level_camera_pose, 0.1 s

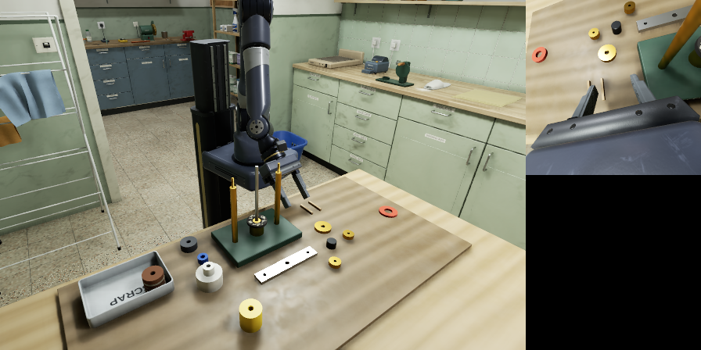R 96 484 743, 46 71 -54, -77 0 -64, 62. Base. Camera 1360, 0 48 88, 100 -1 0
R524621436546571446423500436062 B500500500

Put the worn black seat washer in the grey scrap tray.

R514619436545571445422500437062
